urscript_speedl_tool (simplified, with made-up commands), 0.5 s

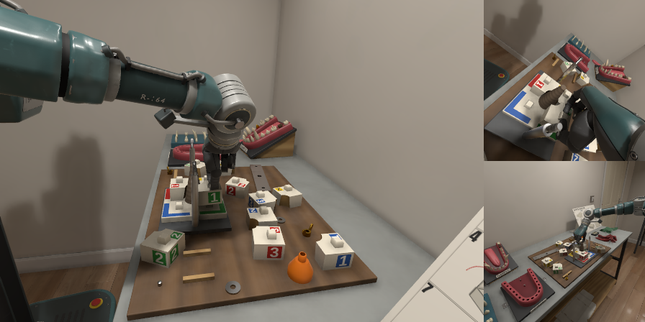R -55 242 503, 0 100 0, -21 0 98, 4, tips 18 33 106, 19 59 108, 7 45 63, -10 42 56, -22 42 51. Camera 1151, 2 34 94, 100 -5 0

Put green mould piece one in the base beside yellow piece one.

speedl(in_tool([0.009, 0.010, 0.018, 0.00, 0.00, 0.04]), a=5)
rq_move(255)
set_thumb([0.000, 0.000, 0.000])
set_index([0.000, 0.000, 0.000])
set_middle([0.000, 0.000, 0.000])
set_ring([0.000, 0.000, 0.000])
set_little([0.000, 0.000, 0.000])
